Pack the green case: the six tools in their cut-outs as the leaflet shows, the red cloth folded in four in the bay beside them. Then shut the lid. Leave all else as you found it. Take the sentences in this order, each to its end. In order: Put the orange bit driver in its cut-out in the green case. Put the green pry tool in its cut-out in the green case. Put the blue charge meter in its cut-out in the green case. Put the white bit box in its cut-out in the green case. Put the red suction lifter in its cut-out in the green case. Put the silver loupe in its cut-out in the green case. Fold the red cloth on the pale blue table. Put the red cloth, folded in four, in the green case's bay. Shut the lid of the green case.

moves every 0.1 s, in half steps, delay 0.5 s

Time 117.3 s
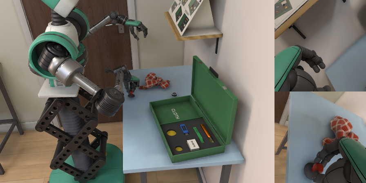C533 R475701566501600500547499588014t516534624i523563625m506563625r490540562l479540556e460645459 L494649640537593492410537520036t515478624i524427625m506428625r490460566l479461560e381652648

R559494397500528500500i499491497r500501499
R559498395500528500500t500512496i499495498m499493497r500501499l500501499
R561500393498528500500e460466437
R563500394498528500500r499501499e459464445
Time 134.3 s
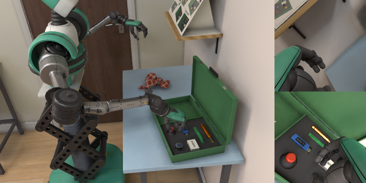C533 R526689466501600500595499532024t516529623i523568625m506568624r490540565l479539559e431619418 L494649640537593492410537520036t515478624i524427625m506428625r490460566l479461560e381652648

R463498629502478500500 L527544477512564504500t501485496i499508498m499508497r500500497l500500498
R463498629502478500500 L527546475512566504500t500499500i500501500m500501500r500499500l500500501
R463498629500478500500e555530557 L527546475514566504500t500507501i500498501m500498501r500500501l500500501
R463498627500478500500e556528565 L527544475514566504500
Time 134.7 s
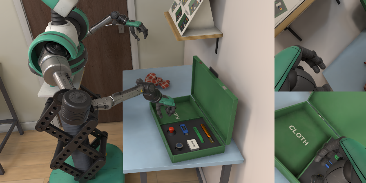C533 R518689493501600500589499546027t515526625i524568626m506568625r490540566l479539559e437623421 L495650639535593490411536529028t515473624i524430625m506430625r490460566l479461559e382651649

R463498627502478498500e552528571 L525544475512566506500e592478510
R461498627502478500500e548528579 L525544475512566506500e600498488
R463496627502478500500e546524589 L527546473514566504500
R463496629502478500500e542520595 L527546471514566504500
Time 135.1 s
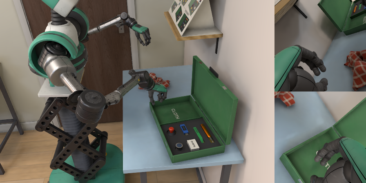C533 R510688521501600501580499560028t515525625i524568626m506568625r490540566l479539559e447630430 L500660634525596484433529569016t516466622i523435624m506435624r490460564l479461559e392644656

R463498627502478498500e536516599 L527546471514566504500
R463498625502478498500e529512603 L525544471514566504500
R465502615500480498500 L523546473514566504500
R472508599502482498500 L519548476514564504500e585478448
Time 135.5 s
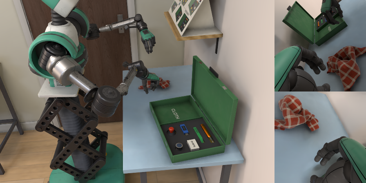C533 R502688549501600501569498572028t515525625i524568626m506568625r490540566l479539559e458636446 L505670628512598484474519595028t515475624i523432625m506432625r490460566l479461560e412640658

R478524571502482500500 L514554482510554502500e565480454
R485544546502484500500 L512562488508538500500e545494459
R491548524502488500500 L506560490506524498500e527504469
R498538508502492500500 L502542496504514498500
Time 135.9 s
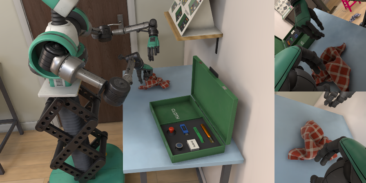C533 R494688576501600502556498583028t515525625i524568626m506568625r490540566l479539559e466639467 L510681623502599490522510597028t515475624i523432625m506432625r490460566l479461560e434641648

R500520500 L500522500502506498500
R500510498 L500510500500502498500
R500502498500500498500 L498502500
hold
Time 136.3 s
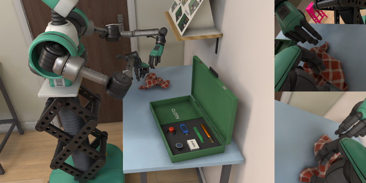C533 R490695591501600502546498589028t515525625i524568626m506568625r490540566l479539559e467641482 L512693620497600497554504584028t515475624i523432625m506432625r490460566l479461560e449638638

hold
hold
hold
R500506498500510500500t500503500i499498500m500499500 L496508502
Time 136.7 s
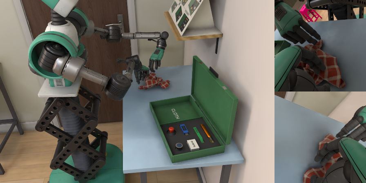C533 R490699591501600503543497590028t515525625i524568626m506568625r490540566l479539559e466643484 L513698619498600498558503581028t515475624i523432625m506432625r490460566l479461560e450639635

R502516496500522500500t500508498i499496499m500497499r500500498l500500499 L492518504
R502526494500538500500t500503500i500498500m500499500r499500500l501500500 L488532506500498500500
R502532494500548500500t500499500m500499500r500500501 L486542506500496500500
R500532496500538500500r500500501l500500501 L486540504
R500526498500520498500 L492528502
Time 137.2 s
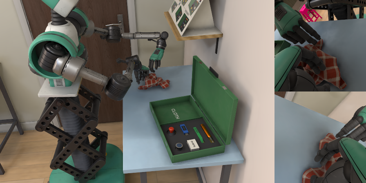C533 R490699591501600503544497590028t515525625i524568626m506568625r490540566l479539559e466643483 L512698619499600498558503581028t515475624i523432625m506432625r490460566l479461560e450639635

R500522498498508498500 L498520500
R500518498 L500516500
R500510498500500500500 L500510500
hold
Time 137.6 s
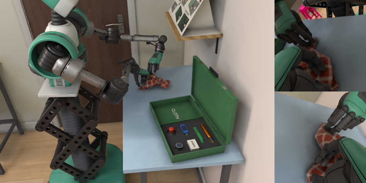C533 R490705590501600503567497574022t515529624i524566626m506567625r490540566l479539559e462649485 L510705621498600498557503582028t515475624i523432625m506432625r490460566l479461560e448641635

hold
hold
R502506500498500502500 L500504500
R502508500496500504500 L500508500m500499501
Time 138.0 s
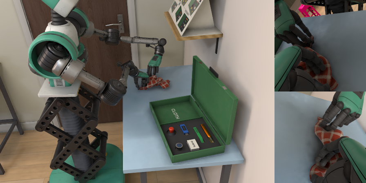C533 R490709590502600502571497570024t515527624i524566626m506566625r490540566l478539560e460652486 L509710621498600497557503582028t515475624i523432625m506432625r490460566l479461560e448643634

L500508500
R500508498
hold
Rt500500501
Rm500501501 L502502500500500502500t500500501
